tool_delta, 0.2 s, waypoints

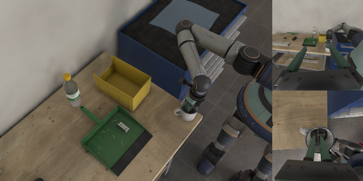R 251 1086 619, -6 100 8, 76 0 65, 14. L 509 775 305, -84 24 49, 49 -7 87, 80. Camera 2046, 1 83 55, 100 -1 0

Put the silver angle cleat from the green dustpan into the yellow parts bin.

R503497470500501500500 L500500500
